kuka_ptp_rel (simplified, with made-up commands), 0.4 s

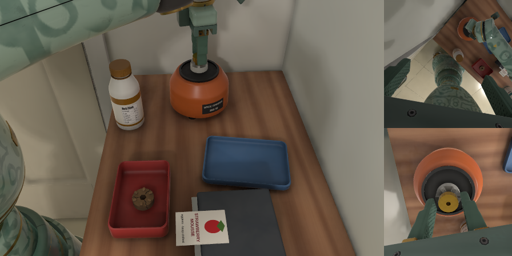R joints 103 -1 -112 56 -100 89 -132, 565 3 943, 0 -1 -100, -35 -94 0, 38. L joints 156 -3 -147 29 -126 -162 93, 484 134 1420, 7 0 -100, 0 -100 0, 110. Torso joints 322. Camera 205 -538 1339, 38 61 -69, 84 -54 -1

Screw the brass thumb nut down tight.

R: PTP_REL {A1 -0.05, A2 0.16, A3 0.05, A4 0.43, A5 -0.16, A6 -0.31, A7 -0.06}
R: GRIP(23.9)
